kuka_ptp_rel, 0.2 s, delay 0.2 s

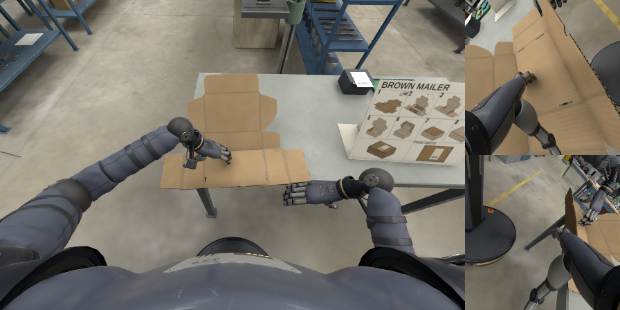R joints -18 24 13 117 65 -97 -78, 297 -266 807, 0 0 -100, 8 100 0, 96, tips 15 -37 106, 21 130 107, 4 130 108, -12 131 104, -31 125 83. L joints 37 33 -58 101 56 -75 -23, 448 97 822, -5 26 -97, -25 93 26, 96, tips 16 37 107, 21 -129 107, 4 -131 108, -13 -131 104, -31 -125 83. Torso joints 744. Base. Head 0 59. Camera 117 1 1440, 52 0 -85, 0 -100 0

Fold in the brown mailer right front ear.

R: PTP_REL {A1 7.00, A2 2.60, A3 -5.87, A4 -0.67, A5 -1.81, A6 -0.67, A7 7.15}
L: PTP_REL {A1 0.00, A2 0.01, A3 0.00, A4 0.11, A5 -0.04, A6 -0.05, A7 0.09}
